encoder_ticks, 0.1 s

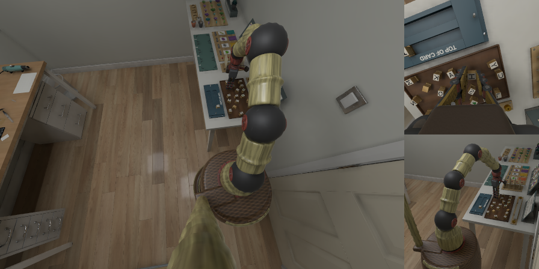R joints 17 34 25 75 0 45 -85, 677 -199 62, 1 -1 -100, 93 -37 1, 21. Torso joints 203. Base. Camera 35 174 869, 35 -9 -93, -25 -97 0
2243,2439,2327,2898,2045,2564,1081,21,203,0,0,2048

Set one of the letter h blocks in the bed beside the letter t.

2224,2393,2334,2935,2020,2563,1214,12,203,0,0,2048
